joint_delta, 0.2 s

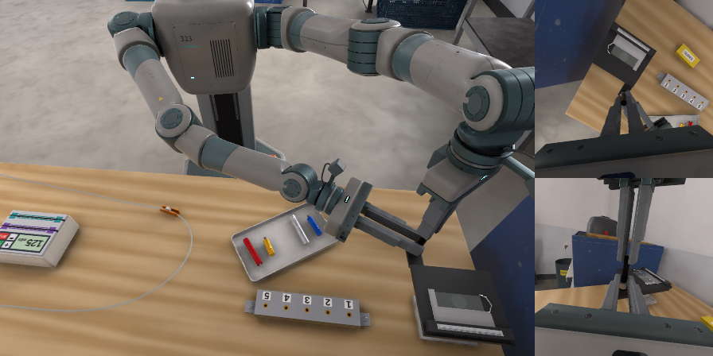R joints 78 -22 -78 40 -138 8 27, 792 441 102, 56 82 -11, 83 -56 0, 18. L joints 107 25 -93 23 91 -103 29, 793 443 159, 5 1 -100, 51 -86 2, 13. Torso joints 496. Camera 1064 158 635, -65 1 -76, 5 100 -3

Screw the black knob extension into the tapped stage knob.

R499499500497498497499482 L500494491488504504142496 T501
